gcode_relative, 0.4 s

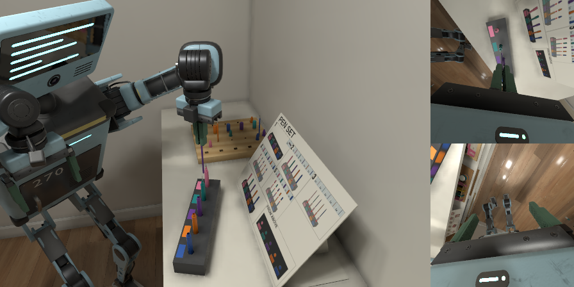R 347 -115 1065, 0 0 -100, 0 -100 0, 110. L 496 231 1072, 0 0 -100, 100 9 0, 4. Base. Camera 951 -259 1489, -54 65 -54, 79 62 -4

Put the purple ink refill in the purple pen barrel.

T2 G91 G1 X21.2 Y-49.5 Z-3.7 A0.0 B0.1 C0.0 S0.0
